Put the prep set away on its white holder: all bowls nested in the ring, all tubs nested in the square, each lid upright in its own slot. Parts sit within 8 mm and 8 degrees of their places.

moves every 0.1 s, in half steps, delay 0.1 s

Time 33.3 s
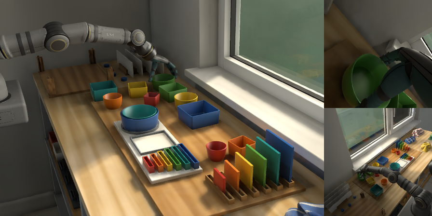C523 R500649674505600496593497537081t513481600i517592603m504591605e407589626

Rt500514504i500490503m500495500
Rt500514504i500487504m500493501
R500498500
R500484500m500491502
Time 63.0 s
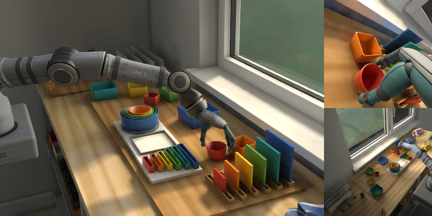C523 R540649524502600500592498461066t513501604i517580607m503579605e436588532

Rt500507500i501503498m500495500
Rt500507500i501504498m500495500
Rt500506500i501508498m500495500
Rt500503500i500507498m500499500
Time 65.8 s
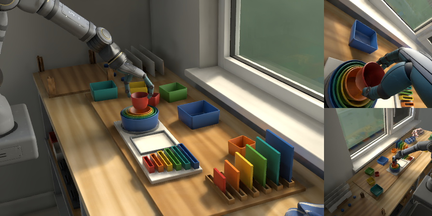C523 R481628577502600500599498486054t513511605i518578607m503576605e397538547

hold
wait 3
R504500497
hold
hold
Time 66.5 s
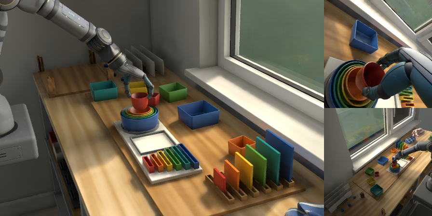C523 R481628577502600500599498486054t513511605i518578607m503576605e397538547

hold
R498502500498500502500
R496504501
R496514501
R496522499498500500500
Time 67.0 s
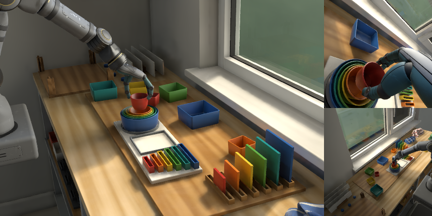C523 R481629577501600499599499486054t513511605i518578607m503576605e397538547

R498530498
R498534498
R500534498
R500528498t501511498i499499500
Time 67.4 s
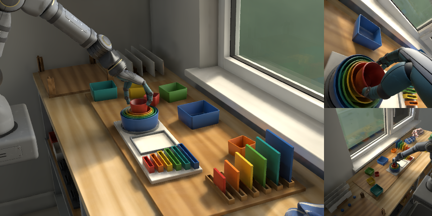C523 R480635577501600498599499486054t513511605i518578607m503576605e400539548

R500518498
hold
hold
hold
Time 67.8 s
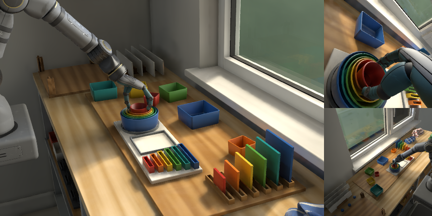C523 R480638577501600498599499486054t514511604i517578607m503576605e401540549

R500500500500502500500t499508500m500493500
Rt500503500i500499500m500498500
R502498500500502500500t500499500i500501500m500501500
R502496500t500499500i500502500m500501500
R504480501t500498500i500503500m500502500
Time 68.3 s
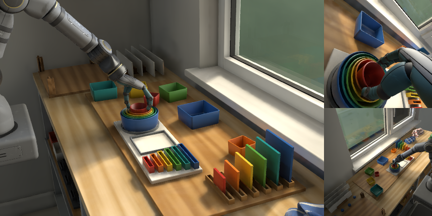C523 R480638577501600498599499485056t514510604i517579607m503577605e401540549

R513464504500498500500t500498500i500503500m500502500
R549464511500486500500t500493500i500506499m500506500
R585478521500472498500t499484500i500512495m500510500
R611502529500462498500t499480498i500518491m500515497
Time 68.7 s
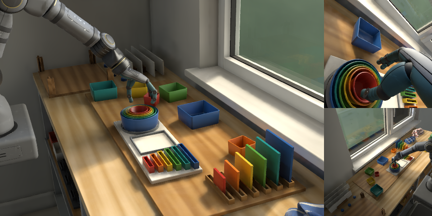C523 R485632578501600498600499490065t514505604i517584606m503581606e401540548

R619518529497458496500t499479494i501522487m500516494e596566478
R623530530497456496500t499481492i501519488m500518490e602584471
R623534530499456496500t500482489i501513490m500516489
R621534531499456496500t498488492i500507493m500510493
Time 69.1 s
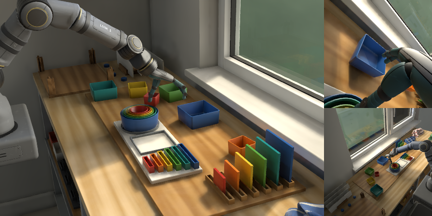C523 R507636584503600496599498517081t513481599i518606594m503601599e417551544

R615532528499460496500
R597528521499470496500t500498497
R574524513501480496500
R542516507i500499501
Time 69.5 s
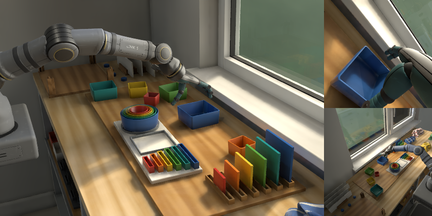C523 R527641589504600496592497539081t512472592i518610589m503608593e433574542

Ri500498502
Ri500497503
R500498500500500500500
hold
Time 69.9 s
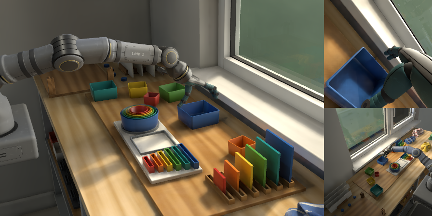C523 R530643589506600497591496542081t513472592i518608592m503608593e436582544

hold
R500512500
R500526500
R500534500
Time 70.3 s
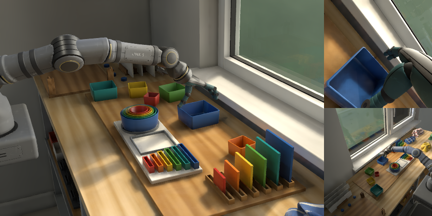C523 R530644589505600497591496542081t513472592i518607592m503608593e436582545

R500532500
R498520500
hold
R500500500
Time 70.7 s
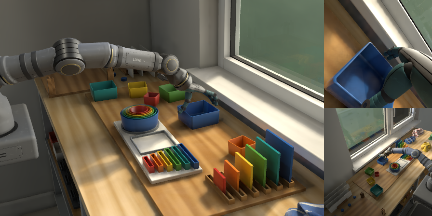C523 R530649590505600497591496542081t513472592i518607592m503608593e436585545

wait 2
Rt500501502i500496503m501497503
Rt500504503i500494504m501495504
Ri500494504m500494504
Rt500503502i500494504m500494504
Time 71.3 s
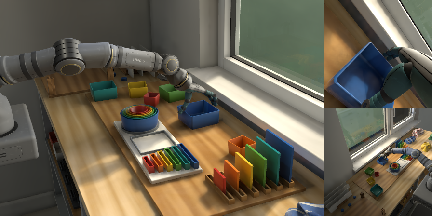C523 R530649590505600497591496542081t513473593i518604595m504606596e436585545

Rt500502502m500494504
Rt500497498i500501500
hold
Rt500504502i500496502m500499500
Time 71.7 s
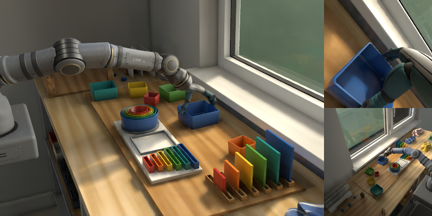C523 R530649590506600497591496542081t513475595i518601597m504600600e436585545

Rt500511506i500490504m500496500
Rt500516508i500487505m500494501
hold
Rt500513506i500489504m500493502
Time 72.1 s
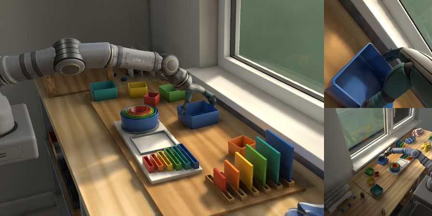C523 R530649590505600497591496542081t513477596i518598598m504598600e436585545

Rm500492502
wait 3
R500498500
R500486500t499510504i500488505m500491502
R497468496
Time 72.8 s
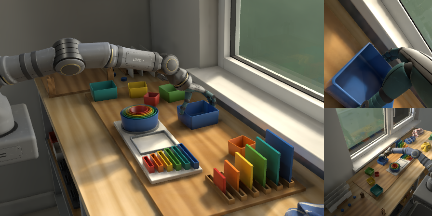C523 R530649590505600497591496542081t514479597i518598598m504598600e436585545

R487446482500502498500
R471430465
R453426444t499509503
R440430430500504500500e451404430
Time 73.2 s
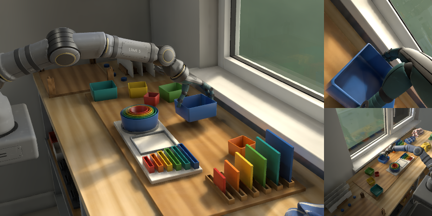C523 R527639586506600497591495541081t513479598i518599599m504598600e434577541

R432438419
R430444415498504502500t498507503i499487505m500490503
R428446416
R427448414498504502500
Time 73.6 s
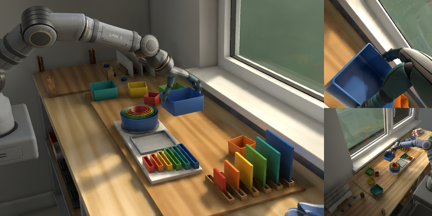C523 R515628571507600496592495539081t514480598i518599599m504598600e423559529

R427452414
R427466412500504502500
R432500417t498506502
R437536424500504502500
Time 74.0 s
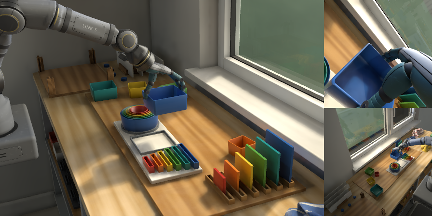C523 R501620555507600496593495537081t513479598i518598599m503598601e408547520

R455570445
R473588466
R489582486498502500500
R495564495
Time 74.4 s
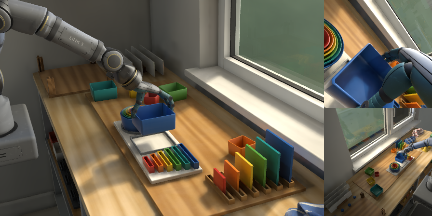C523 R493633546506600496593496536081t513479598i518599599m503598601e403545517

R498534498i500486504m501489502
hold
hold
hold
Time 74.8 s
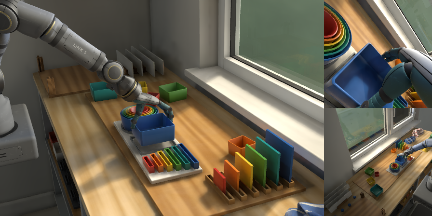C523 R493640545506600495594496535081t514479598i518598598m504598601e406546520

R502506500502500502500
R502512498
R502518498
R500518498
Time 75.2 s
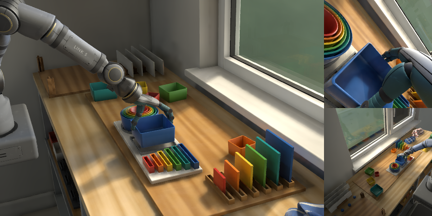C523 R493641545506600496594496535081t514479598i518598598m504598601e407547519

R500520500
R500520500
Ri499486505m500488503
hold
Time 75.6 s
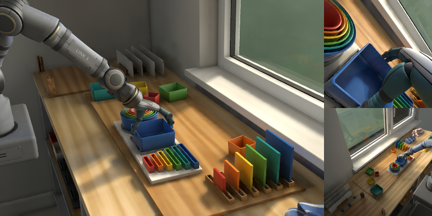C523 R493645545506600496594496535081t514479598i518598598m504598601e409548520

R500500500
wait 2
Rt497504502i500489504m500491502
R500500500500502500500t499501501i500496502m500497501
Rt500499500i500501500m500501500
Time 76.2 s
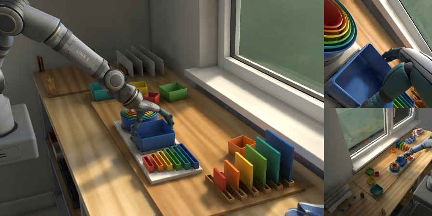C523 R493645545506600496594496535081t513479598i518598598m504598601e409548520

R500496502t499499499i500501499m500501499
R497484507t500498498i500501498m500502498
R493470516500498500500t501497498i500502498m500502498
R479466542500486500500t498496496i500505496m500506495
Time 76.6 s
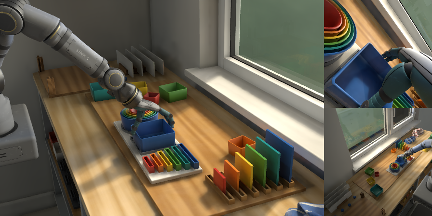C523 R493645546506600496594496534081t513478597i518600597m504600600e409548521

R466474571500472500500t500497497i500504497
R454486594500462500500
R449494601500458500500t501500500i500501500
R450498603500458502500e507510484
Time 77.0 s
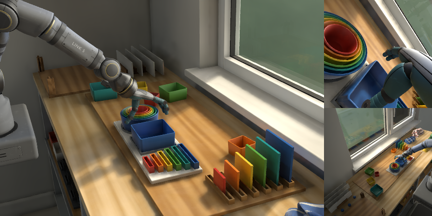C523 R487640557506600497588496547081t513473593i518604594m504605596e405546520

R450498603500458502500m499500500e516516485
R452498602500458500500
R450500605500456500500
R448502605500456502500
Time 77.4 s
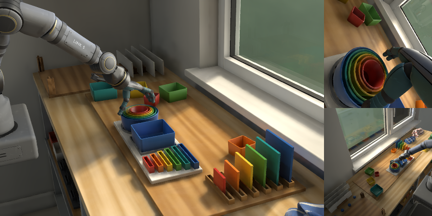C523 R478639576507600498572497569081t513474594i518605594m503606595e407547519

R450500603500458502500
R449500601500458502500
R450500603502458500500
R450500603502458500500
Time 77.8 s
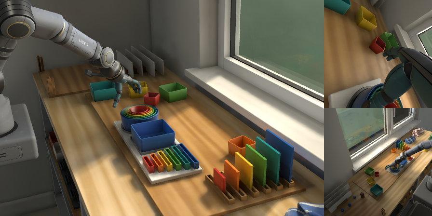C523 R468639596506600499550497586081t513474594i518605594m503606595e413551520

R450500603500458500500
R450500603500458502500
R450500603500458502500
R450500603500458500500e547554546
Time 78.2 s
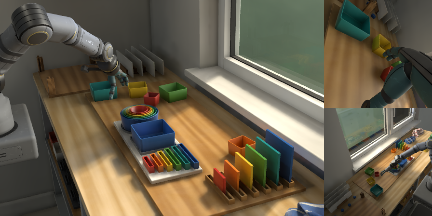C523 R459639615506600501525498597081t513474594i518605594m503606595e422558526

R450498603502458500500e545556555
R451500600502458500500e540558564
R449500601502458500500e532556573
R451504600500458500500
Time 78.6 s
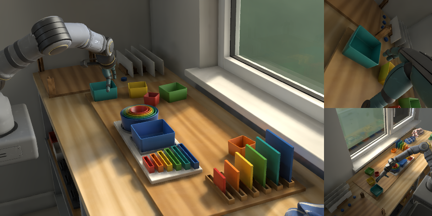C523 R450639635505600503498497600081t513474594i518605594m503606595e430568536

R452506596500462500500
R461512578500470500500
R472516556500482500500
R485512529502492500500
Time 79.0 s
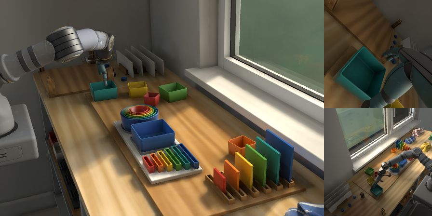C523 R441641653504600503473498596081t513474594i518605594m503606595e433578551

R494506511
hold
R500498500500500500500
hold
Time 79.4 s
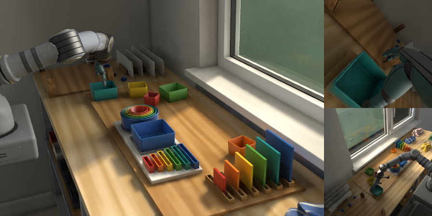C523 R439643657504600504470497595081t513474594i518605594m503606595e433580555

hold
R502510498t500502501i500496502m500497502
R502524498t500501501i500498501m500499500
R502532498t500505503i499496502m500497501
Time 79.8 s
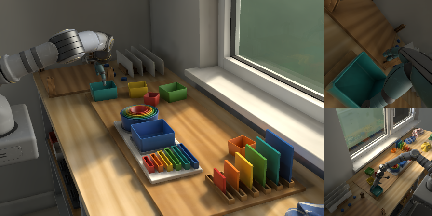C523 R439643657504600504470498595081t513474594i518604595m503605595e433580555

R500530500t500503502i500498502m500497502
R502520498i500498501m500498501
Rt500506503i500495502m500496501
Rt500499500i499500500m500501500
